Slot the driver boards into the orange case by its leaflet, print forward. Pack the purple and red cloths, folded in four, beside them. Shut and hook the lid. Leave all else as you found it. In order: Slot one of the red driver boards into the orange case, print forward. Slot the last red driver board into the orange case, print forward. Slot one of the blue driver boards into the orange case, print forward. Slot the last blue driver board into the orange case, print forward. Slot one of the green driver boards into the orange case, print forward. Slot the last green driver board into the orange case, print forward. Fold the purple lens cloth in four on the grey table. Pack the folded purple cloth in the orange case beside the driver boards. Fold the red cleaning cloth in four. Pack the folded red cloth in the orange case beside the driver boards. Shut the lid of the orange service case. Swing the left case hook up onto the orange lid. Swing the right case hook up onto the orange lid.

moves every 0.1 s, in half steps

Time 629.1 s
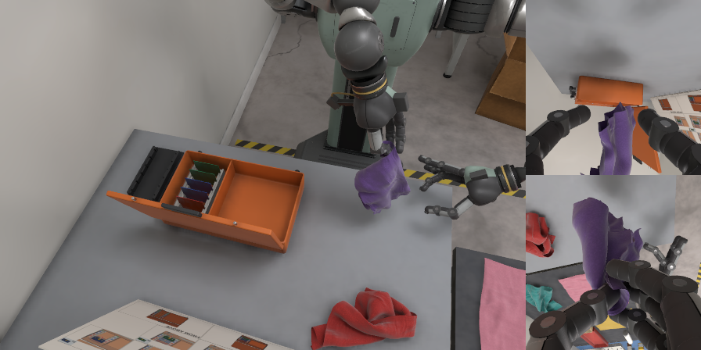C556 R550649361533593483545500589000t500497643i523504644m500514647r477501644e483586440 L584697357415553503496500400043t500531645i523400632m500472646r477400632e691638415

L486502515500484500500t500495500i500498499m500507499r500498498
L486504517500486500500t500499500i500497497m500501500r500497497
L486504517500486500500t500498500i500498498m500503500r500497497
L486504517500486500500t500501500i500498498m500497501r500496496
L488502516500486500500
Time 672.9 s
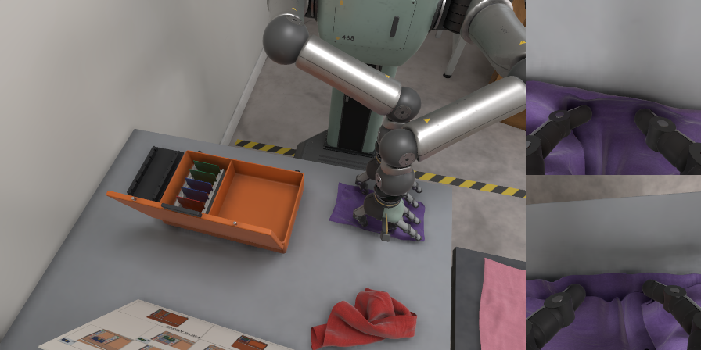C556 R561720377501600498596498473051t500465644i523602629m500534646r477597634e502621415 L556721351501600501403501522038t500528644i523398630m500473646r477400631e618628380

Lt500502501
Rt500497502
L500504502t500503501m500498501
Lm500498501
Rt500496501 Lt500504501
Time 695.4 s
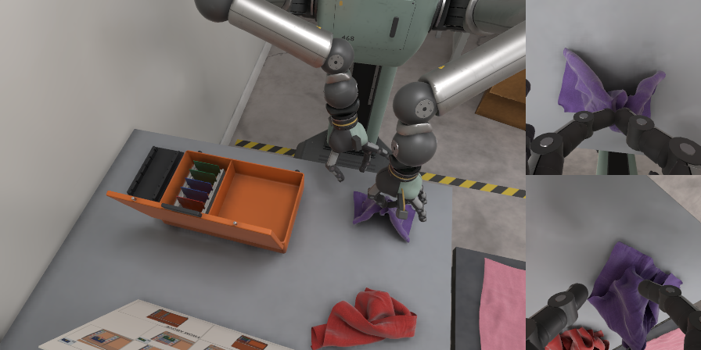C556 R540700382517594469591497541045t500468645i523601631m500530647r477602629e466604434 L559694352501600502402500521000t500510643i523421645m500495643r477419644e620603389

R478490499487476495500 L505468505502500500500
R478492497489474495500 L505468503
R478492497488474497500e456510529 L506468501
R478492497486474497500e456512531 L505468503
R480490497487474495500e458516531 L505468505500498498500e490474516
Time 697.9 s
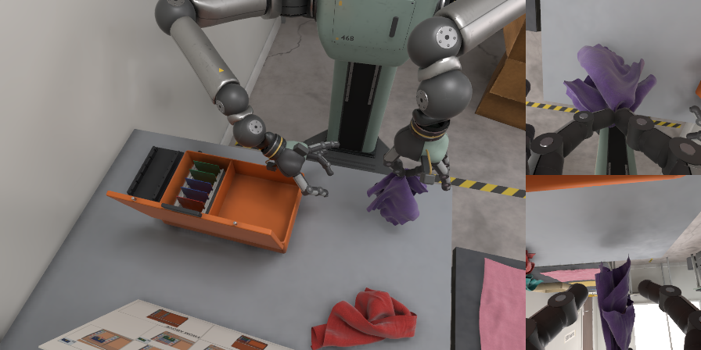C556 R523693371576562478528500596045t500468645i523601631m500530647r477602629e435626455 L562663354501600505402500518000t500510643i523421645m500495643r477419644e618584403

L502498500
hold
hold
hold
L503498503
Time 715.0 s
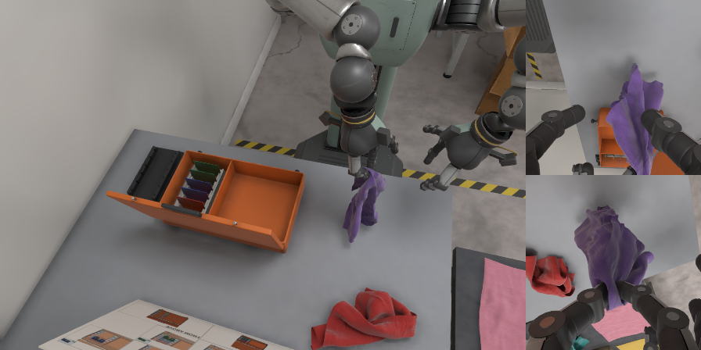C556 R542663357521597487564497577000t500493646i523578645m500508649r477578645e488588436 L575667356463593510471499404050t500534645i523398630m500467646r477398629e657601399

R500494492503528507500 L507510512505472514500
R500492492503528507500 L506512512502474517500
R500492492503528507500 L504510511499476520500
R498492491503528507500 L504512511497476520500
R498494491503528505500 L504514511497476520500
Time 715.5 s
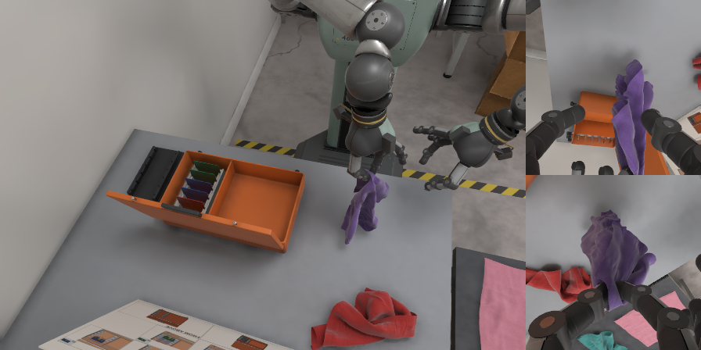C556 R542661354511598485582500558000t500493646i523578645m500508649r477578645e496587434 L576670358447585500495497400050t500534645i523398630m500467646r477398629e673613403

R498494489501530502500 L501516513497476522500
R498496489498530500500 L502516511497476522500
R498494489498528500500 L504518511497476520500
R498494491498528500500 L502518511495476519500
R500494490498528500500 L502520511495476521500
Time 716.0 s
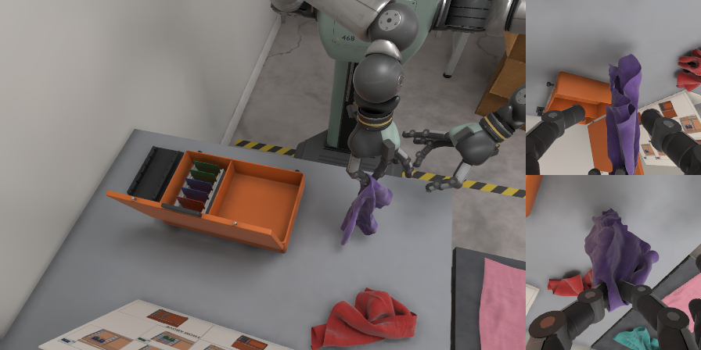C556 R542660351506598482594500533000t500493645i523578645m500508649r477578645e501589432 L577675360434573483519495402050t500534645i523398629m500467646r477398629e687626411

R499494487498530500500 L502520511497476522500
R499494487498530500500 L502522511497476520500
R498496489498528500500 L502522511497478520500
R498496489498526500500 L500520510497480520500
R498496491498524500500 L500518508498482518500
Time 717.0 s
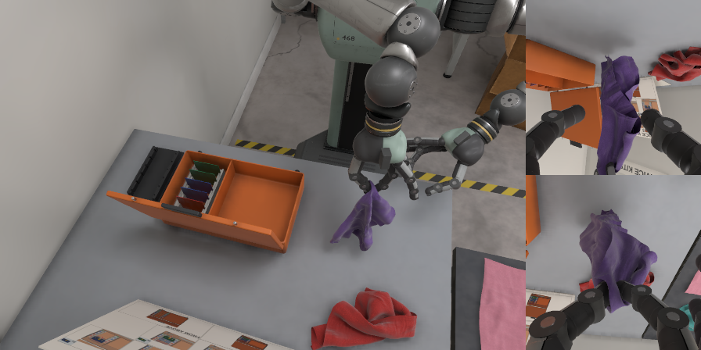C556 R541659345499598479600500497000t500493645i523578645m500508649r477578645e510593429 L577684362425553460547500412050t500534645i523398629m500467646r477398629e698641425

hold
R499498504
hold
L500498502
hold
L498498501
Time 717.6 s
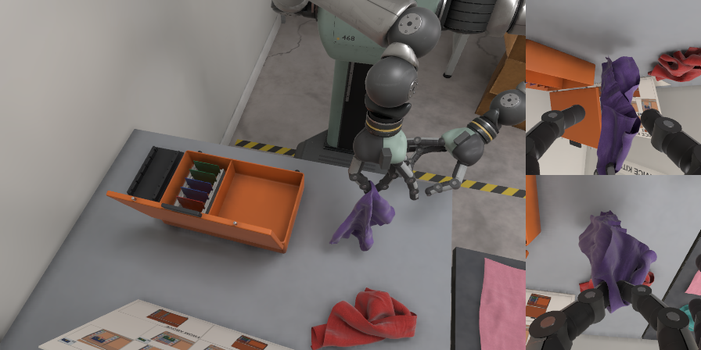C556 R542658345499598479600500498000t500493645i523578645m500508649r477578645e511593429 L577684362426553460548500412050t500534645i523398629m500467646r477398629e698641425

R497498503e503496503 L496496501
Re503498503
hold
hold
hold
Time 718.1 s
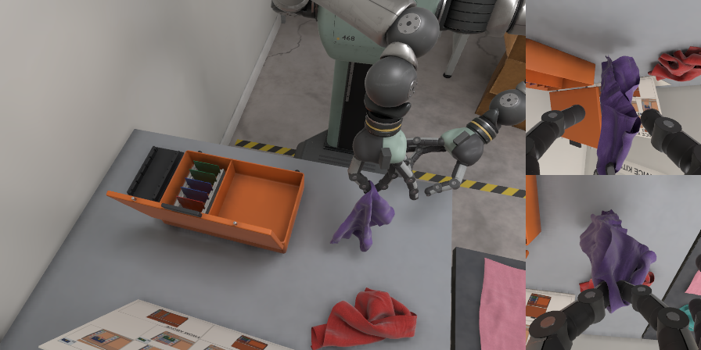C556 R541658345499598479600500498000t500493645i523578645m500508649r477578645e510592430 L577684362426553460548500412050t500534645i523398629m500467646r477398629e698641425

hold
hold
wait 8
L495500503500498500500
R499498504498502500500 L491500502500494500500t500496500m500504500
R500496502 L485502501500490500500t500495500
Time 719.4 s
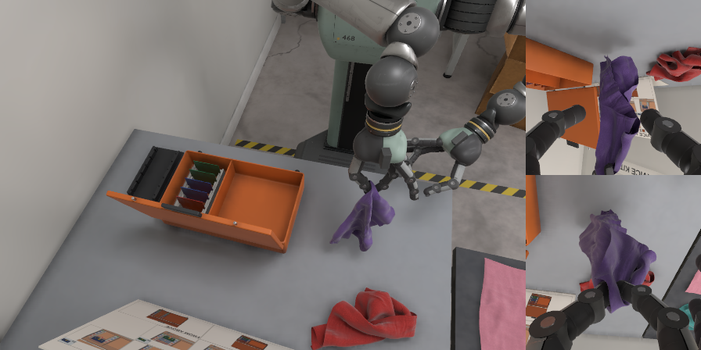C556 R542658345499598479600500497000t500493645i523578645m500508649r477578645e510592430 L576684361427553457550500414047t500533645i523398629m500468646r477398629e697640424

R498494500498502500500 L480502499498486500500m500504500
R499494498498504500500 L473504500498482501500t500495500m500504500e477482466
R501494496498504501500 L467506499498476501500t500496500m500504500
R501494496496504501500 L464508498500472502500t500498500
R501494496496504501500 L464510496500472500500t500491498i500503502m500513497r500503503
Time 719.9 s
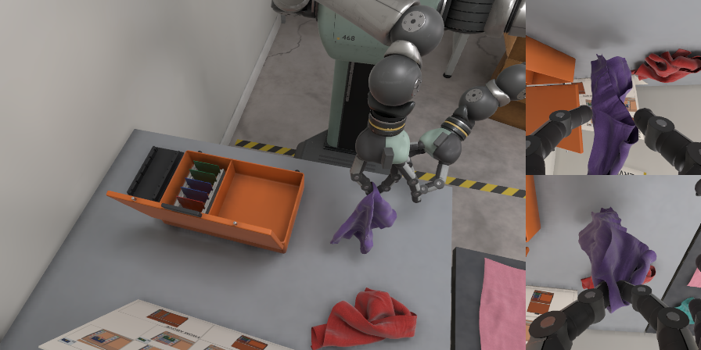C556 R542657343498597476600500494000t500493645i523578645m500508649r477578645e512592429 L569686360436552443567500426036t500528645i523398630m500474646r477398629e690636413

R499492498496504499500 L462508495498472500500t500499500i500500499m500502500r500499500
R500492498496504499500 L460508497498470500500t500494499i500501501m500507499r500501501
R501492496496506499500 L462508497500470502500t500502501i500498498m500495502r500499499e393448422
R501492496496506501500 L462508497498470501500
R501494496 L462510495498470500500i500499499r500497497
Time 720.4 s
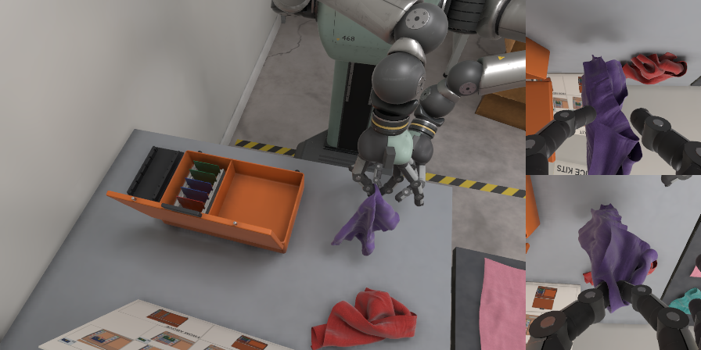C556 R543655341497596474599500489000t500493645i523578645m500508649r477578645e513593429 L559689358453551427584500446032t500525645i523398629m500476647r477400631e665624393

R500494498496504499500 L460508495500470500500
R500494498496506499500 L460508495500470500500e308432468
R500492498 L463508493500468500500t500501500e306434494
R502492499496504501500 L464506494498468500500e322448514
R503494497496506501500 L466508494498468500500e342466527
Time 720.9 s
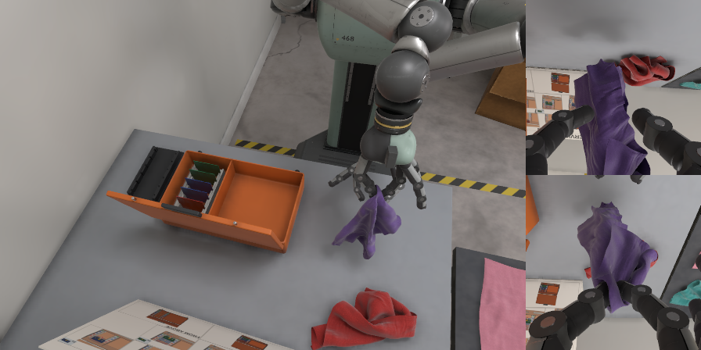C556 R543654339495596471599500485000t500493645i523578645m500508649r477578645e515593429 L549692355474550417595500470034t500526645i523397629m500475647r477400631e617607387

R503494497496504501500 L464508494500468500500e362476536
R501494496496504501500 L465510492500468498500e379484542
R501494496496504499500 L465510492500470498500e395490543
R501494496496504499500 L464510494500470500500e406500542
R500494498496504501500 L466508494500472500500e422508537
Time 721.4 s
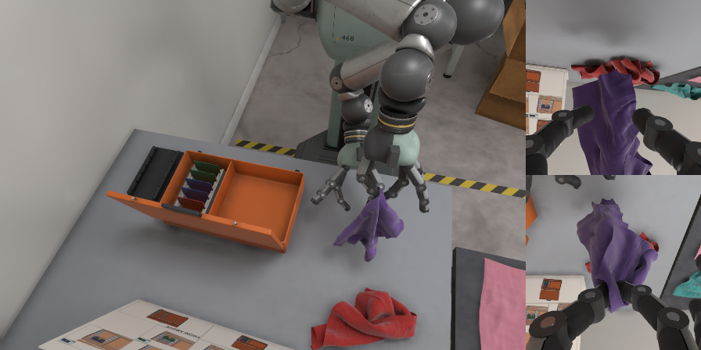C556 R543653337494595468598500481000t500493645i523578645m500508649r477578645e517593429 L540695352498550413600500498034t500527645i523397629m500475647r477400631e585603398

R502494499498504501500 L468508495500474500500e433514534
R504496499498504501500 L476508497500478500500e446514529
R502496499 L480506497500484500500e460514522
R502498500498502500500 L486502499500490500500e474508516
R501498502 L492502500500494500500e480502514
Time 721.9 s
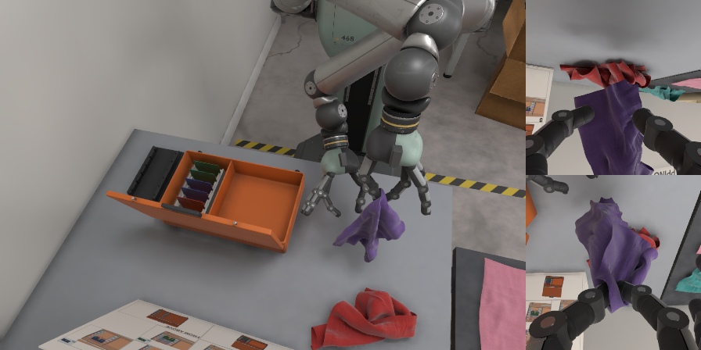C556 R544652336493594467598500478000t500493645i523578645m500508649r477578645e519594429 L534696351512550414599500514034t500527645i523397629m500475647r477400631e571606405

Le490500508
hold
L501498502500500500500
hold
hold
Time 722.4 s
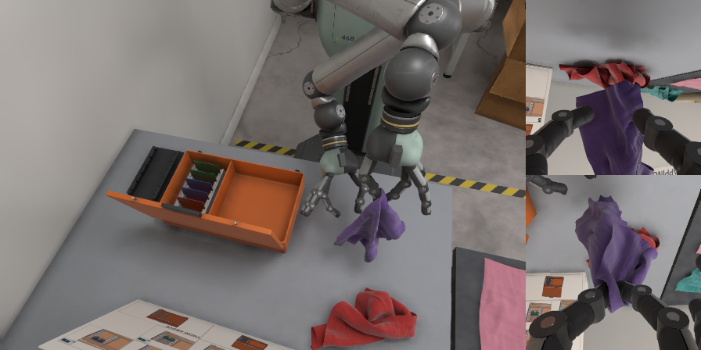C556 R544652336493594466598500478000t500493645i523578645m500508649r477578645e518594429 L534696351513550414599500515034t500527645i523397629m500475647r477400631e569605406

hold
hold
hold
hold
hold
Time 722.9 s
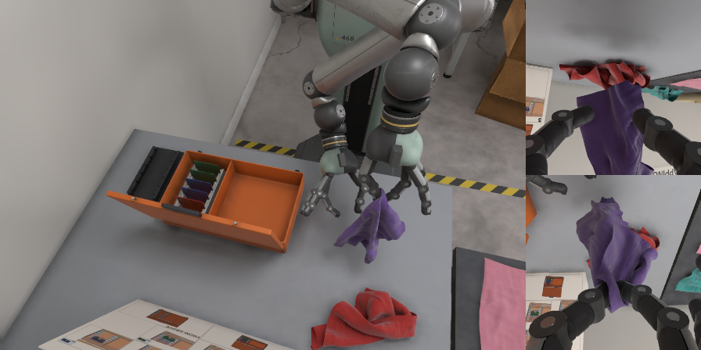C556 R544652336493594466598500478000t500493645i523578645m500508649r477578645e518594429 L534696351513550414599500515034t500527645i523397629m500475647r477400631e569605406

hold
hold
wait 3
R499498504 L503498505500502500500t500502500m500499500e499494504
R497498503 L506496510500504500500t500505500m500495500e500486508
R495496505 L509494516500510500500t500508500m500492500e506478512
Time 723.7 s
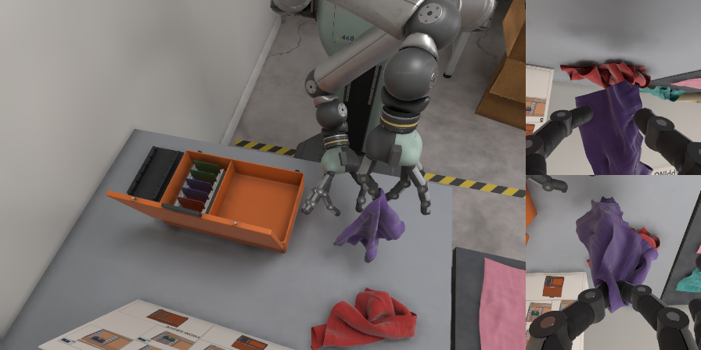C556 R544652336493594466598500478000t500493645i523578645m500508649r477578645e518593429 L535696352511550414599500512039t500529645i523397629m500472647r477400631e569603408

R494496507 L513492522500514500500t500511500m500489500e512472511
R492494508 L522488530500518500500t500512500m500489500e523468505
R490494508 L529488535500524500500t500513500m500488500e533466499
R489494510 L532488538500528500500t500513500m500488500
R489492510 L536486539500530500500t500513500m500488500
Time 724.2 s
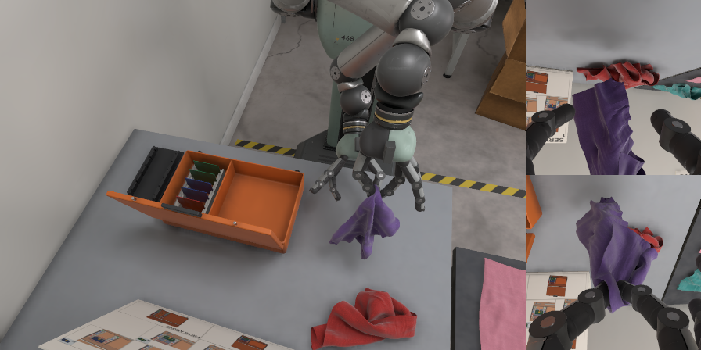C556 R541651338493594466598500478000t500493645i523578645m500508649r477578645e515592430 L541694360492550414600500490072t500545645i523397629m500456647r477400631e576594409

R489492512 L535488535500532500500t500511500m500489500
R489494512 L534488529500532500500
R489494512 L534492520500532500500
R491492512 L532494512502532500500e605492455
R493492513 L530498503502532500500e639506442
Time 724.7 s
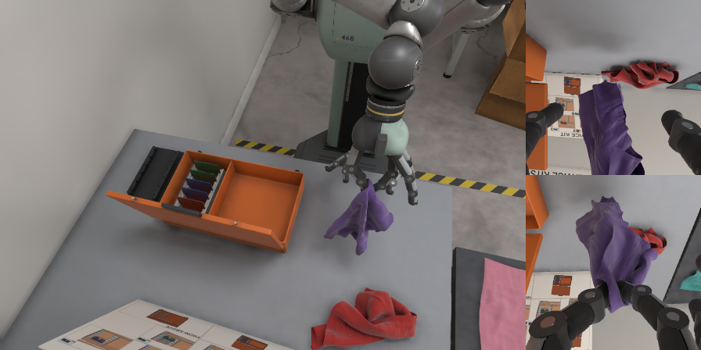C556 R538649340493594466598500479000t500493645i523578645m500508649r477578645e511589432 L549691366467551420592500461089t500554645i523397629m500447647r477400631e594588404

R495494513 L530500497500530500500e672520441
R495496513 L530500497500526500500
R494494515 L526498496500524500500
R495494513e496490507 L524496495500522500500
R495494513e498488510 L526496494500524500500
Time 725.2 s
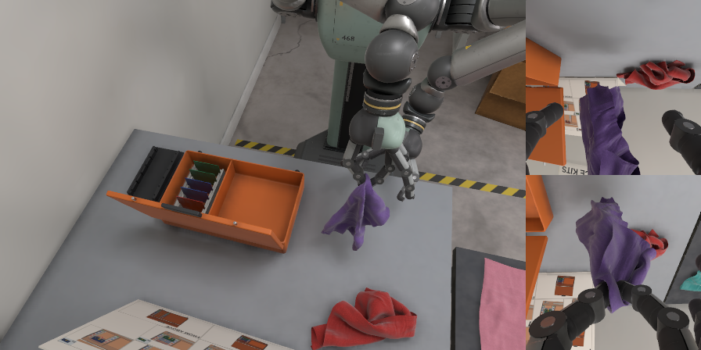C556 R537648343492594466598500478000t500493645i523578645m500508649r477578645e507587434 L557692364450551430582500442090t500554645i523397629m500447647r477400631e642598394

R492494517e494490509 L531496491500528500500
R494494517e492492508 L533494489500530502500
R494494517 L536494488500532502500e641594564
R492494517 L538494488498534500500e619592571
R492496517 L540498487498534500500e593584569
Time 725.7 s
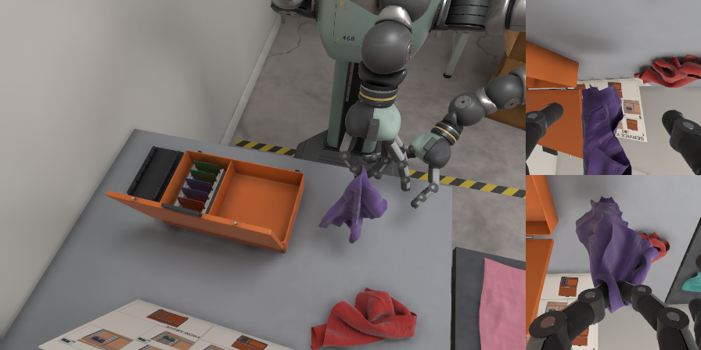C556 R536647347492594466598500478000t500493645i523578645m500508649r477578645e504584437 L567691361433550446563500422090t500554645i523397629m500447647r477400631e683623409

R492496517 L538500488500534500500e570568561
R492494519 L536498488500534500500e550554551
R494496519 L529498488500532500500e526536531
R494496517 L523500483500532500500e508520510
R496496518 L514502476500532500500e494508490
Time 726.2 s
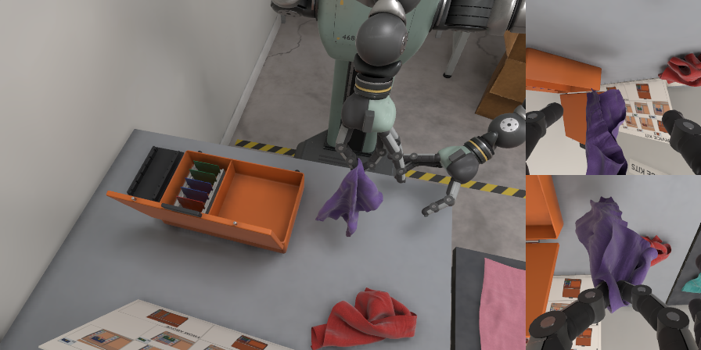C556 R534646351492594466598500478000t500493645i523578645m500508649r477578645e500582439 L575692357419550469536500407090t500554645i523397629m500447647r477400631e695636420

R496496518 L509502469500530500500e487500478
R494496515 L505502468500526500500e480496471
R495498513 L500500473500520500500e480494471
R497498512 L499500479500514500500e481496475
L497500487500510500500e486500480
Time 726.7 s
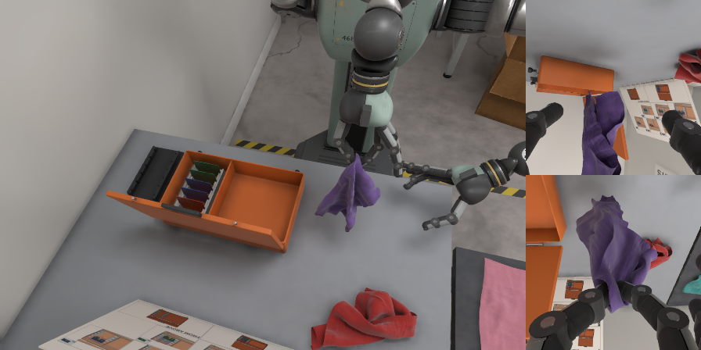C556 R534646353492594466598500478000t500493645i523578645m500508649r477578645e497581441 L576693349415550486517500401090t500554645i523397629m500447647r477400631e690635414

L497498493500506500500e493502488
R499498504
hold
hold
hold
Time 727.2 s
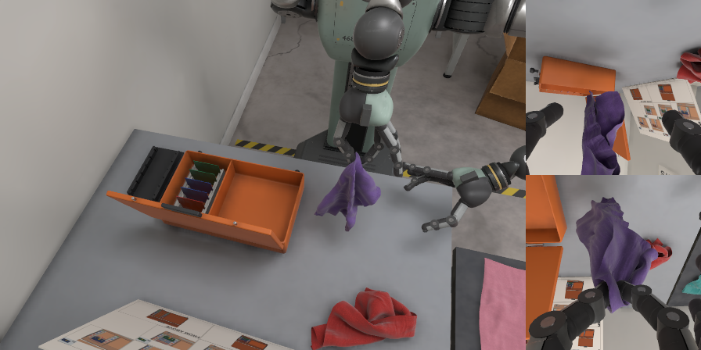C556 R534646354492594466598500478000t500493645i523578645m500508649r477578645e497581441 L576693349414550487515500401090t500554645i523397629m500447647r477400631e689636413

R499498504
hold
hold
hold
hold
hold
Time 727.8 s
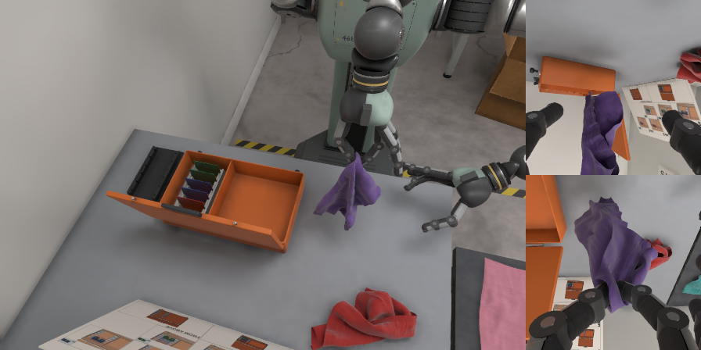C556 R534646354492594466598500478000t500493645i523578645m500508649r477578645e497581441 L576693349414550487515500401090t500554645i523397629m500447647r477400631e689636413

hold
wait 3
Lt500501500
L494498501500502500500t500505500m500496500
L484498498m500495500
L470500495500504500500t500505500e476504472
